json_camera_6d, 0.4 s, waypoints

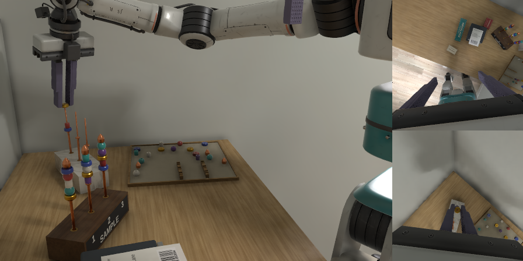R -328 -74 944, -18 86 48, 71 -23 67, 19. L 162 -123 404, 0 95 32, -66 -24 71, 128. Base. Camera 416, 0 -95 -32
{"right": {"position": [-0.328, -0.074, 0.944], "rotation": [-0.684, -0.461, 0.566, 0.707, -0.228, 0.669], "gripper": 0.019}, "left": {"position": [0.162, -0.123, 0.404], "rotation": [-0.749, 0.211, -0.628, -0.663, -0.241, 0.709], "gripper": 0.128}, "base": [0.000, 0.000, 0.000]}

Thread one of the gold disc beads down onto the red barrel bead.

{"right": {"position": [-0.327, -0.070, 0.945], "rotation": [-0.684, -0.460, 0.565, 0.707, -0.228, 0.670], "gripper": 0.014}, "left": {"position": [0.162, -0.123, 0.404], "rotation": [-0.749, 0.211, -0.629, -0.663, -0.241, 0.709], "gripper": 0.128}, "base": [0.000, 0.000, 0.000]}
